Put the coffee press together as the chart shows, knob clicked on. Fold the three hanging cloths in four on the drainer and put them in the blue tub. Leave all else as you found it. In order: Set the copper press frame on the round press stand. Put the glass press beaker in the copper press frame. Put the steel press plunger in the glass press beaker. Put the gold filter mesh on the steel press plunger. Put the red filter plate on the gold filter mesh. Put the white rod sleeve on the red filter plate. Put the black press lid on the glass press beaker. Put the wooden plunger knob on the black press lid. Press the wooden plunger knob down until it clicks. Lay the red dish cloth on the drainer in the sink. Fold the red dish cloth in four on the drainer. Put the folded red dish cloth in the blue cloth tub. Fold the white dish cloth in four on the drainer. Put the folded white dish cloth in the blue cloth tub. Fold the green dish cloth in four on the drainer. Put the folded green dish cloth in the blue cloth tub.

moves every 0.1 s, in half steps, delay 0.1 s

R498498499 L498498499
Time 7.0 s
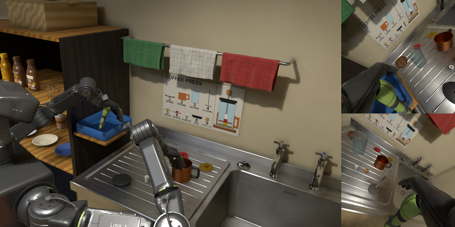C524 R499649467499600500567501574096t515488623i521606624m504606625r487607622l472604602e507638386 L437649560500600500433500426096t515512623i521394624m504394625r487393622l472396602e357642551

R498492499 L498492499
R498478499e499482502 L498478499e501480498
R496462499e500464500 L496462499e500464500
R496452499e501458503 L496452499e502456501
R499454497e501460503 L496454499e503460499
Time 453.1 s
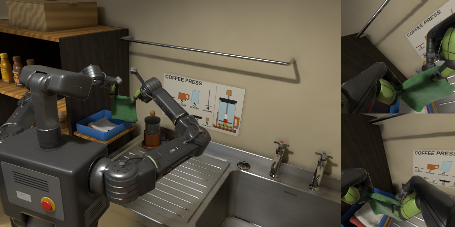C524 R461624571437572530537493593002t516526624i518543623m507545564r490543557l478542551e527624478 L439624581510594532473534410000t515470624i518455623m507455563r490457556l478458551e359621537

hold
R491496512503498499500 L491496512502498501500
R484496526504496500500 L485496526
R480496535506496500500 L479496537502498501500
R478498539508496501500 L478496541504496501500
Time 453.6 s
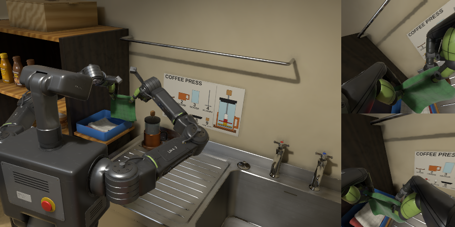C524 R459624575437571531535491593002t516526624i518543623m507545564r490543557l478542551e523624481 L437624585509594533474534410000t515470624i518455623m507455563r490457556l478458551e358621537

R478496541509494499500 L477496543504496501500
R478496541509494499500t500505499i501496498 L480496541504498501500
R478496541508496501500r499500499 L478494541504496501500
R478498541508496501500t500507498i501494497m500500499 L475496542504496501500
R476502540509494499500t500509498i501492497 L475500542504498501500
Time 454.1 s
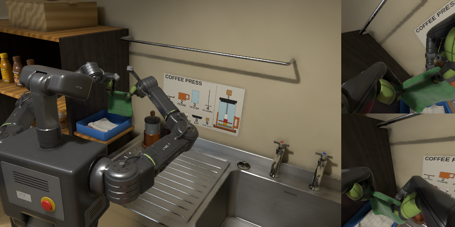C524 R454624586435569532530485594002t516527624i518543623m507545564r490543557l478542551e516624487 L431624597507593536476536410000t515470624i518455623m507455563r490457556l478458551e357621536

R474506539510494497500t500510498i502491496 L475506542503498499500
R474510539510496497500t500512497i502489495 L474510539
R475516535509496499500t500514496i502488494 L475514535502498501500
R482528523506496500500 L482528523502498501500
R492540510t500511497i502491496r500501499 L491542512504498500500e487520499
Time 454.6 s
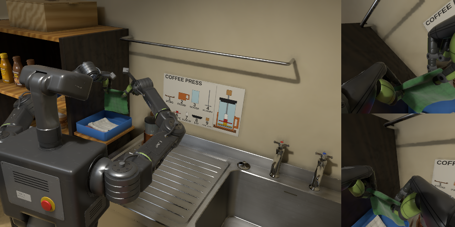C524 R446627599434567534524477594002t516526624i518542622m507545563r489543556l478542551e503626493 L424627610505593537478538410000t515470624i518455623m507455563r490457556l478458551e354624536

R495546496t500506498i501496498 L496546499507500498500
R494546487t499504499i500498499 L495546485507502498500
R490544477503502499500 L489546474505502498500
R483536467503504497500r500500501 L484536468505502498500
R480532462503504499500m500500501 L481532465504504500500
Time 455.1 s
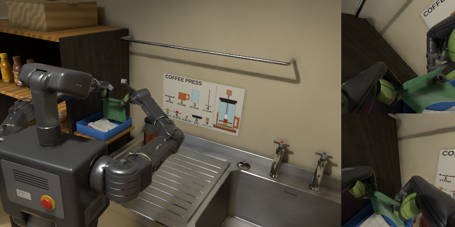C524 R443640597435567535525475593003t516525624i518541622m507545563r490543556l478542551e507634491 L421640608507590542478543412000t515470624i518455623m507455563r490457556l478458551e346632534

R480530462503502499500 L480532462503504499500
R481532460503502499500 L480532462503504499500
R479530460503504499500 L480530462504504500500
R479526460503506499500 L478526462504504500500
R477522459503506499500 L478522462503504499500
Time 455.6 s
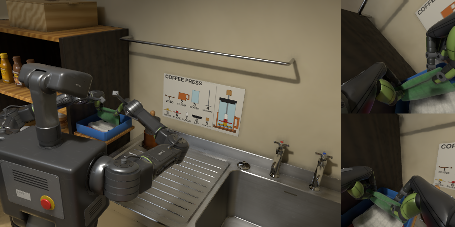C524 R438649587437567540528472592003t516525624i518541622m507545564r490543557l478542551e510642488 L415649598509588546475547415000t515470624i518455623m507455563r490457556l478458551e334638528

R479520460501506498500 L480520462503506499500e462502481
R482518463499506497500 L483520466503506499500e465504480
R486514471497506497500 L487514473497504501500
R488506480498506495500 L492508482495504502500
R494510487496506494500 L496508488493504502500
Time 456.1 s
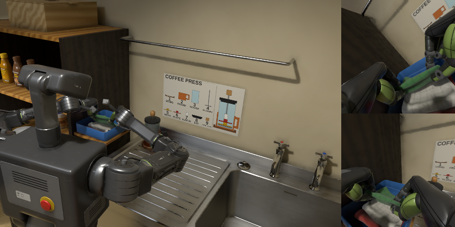C524 R432654579442569543533471590003t516525624i518541622m507545564r490543557l478542551e510648487 L410654590512588546472547417000t515470624i518455623m507455563r490457556l478458551e326639524

R497502490495504496500 L498502493493502502500
L500498496
hold
hold
hold
